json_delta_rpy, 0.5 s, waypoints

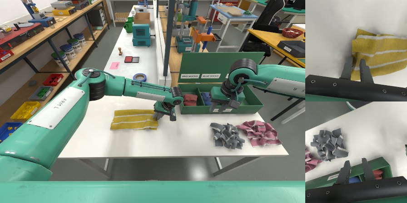R 460 -297 194, 0 0 -100, 17 99 0, 29. L 534 -26 26, 0 42 -91, 0 91 42, 18. Base. Head 0 49. Camera 134 -3 630, 66 0 -75, 0 -100 0

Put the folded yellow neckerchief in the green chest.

{"left": {"position": {"x": -0.1, "y": -27.6, "z": 2.0}}, "base": {"forward": 0.0, "left": -0.1, "turn_left": 0.0}}
